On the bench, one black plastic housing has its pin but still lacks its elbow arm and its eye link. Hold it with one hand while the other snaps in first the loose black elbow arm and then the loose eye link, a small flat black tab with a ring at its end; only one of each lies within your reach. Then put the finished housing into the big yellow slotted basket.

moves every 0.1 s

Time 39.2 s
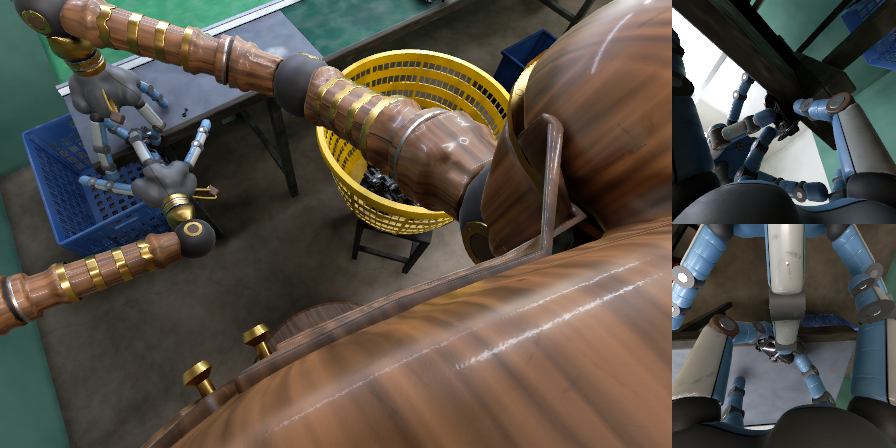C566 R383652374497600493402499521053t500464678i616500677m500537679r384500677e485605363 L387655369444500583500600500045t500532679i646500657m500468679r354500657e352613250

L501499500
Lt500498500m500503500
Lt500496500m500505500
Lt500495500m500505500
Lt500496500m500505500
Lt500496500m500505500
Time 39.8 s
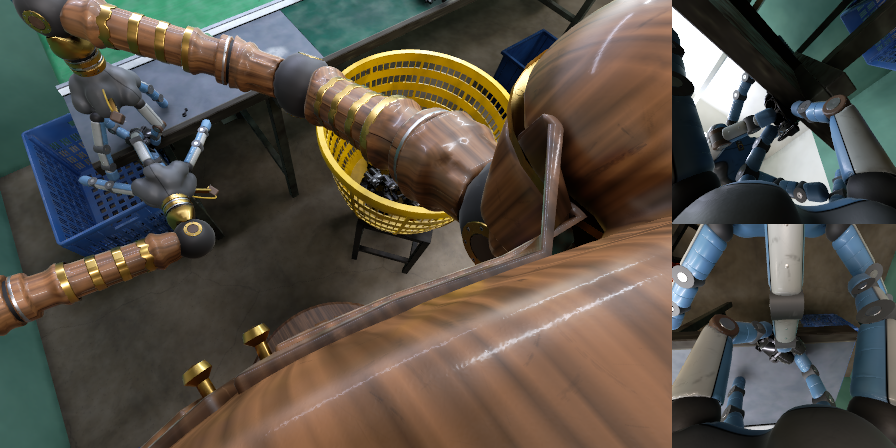C566 R383652374497600493402499521053t500464678i616500677m500537679r384500677e485605363 L387655369444500583500600500036t500528679i646500657m500473679r354500657e352613250

Lt500496500m500505500
Lt500496500m500506500
Lt500496500m500506500
Lt500496500m500506499
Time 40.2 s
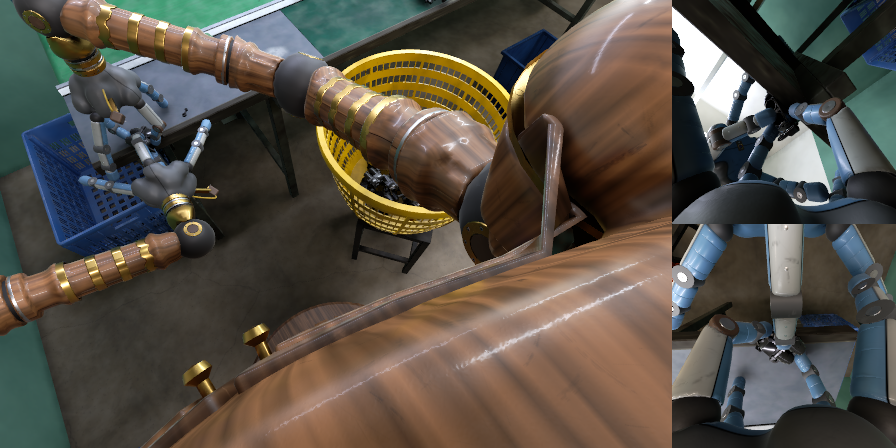C566 R383652374497600493402499521053t500464678i616500677m500537679r384500677e485605363 L387655369444500583500600500025t500523679i646500657m500479679r354500657e352613250

Lt500496500m500503499
Lt500500499
Lt500492495i497500503m500515492r504500503
Lt500483490i493500506m500528483r507500506
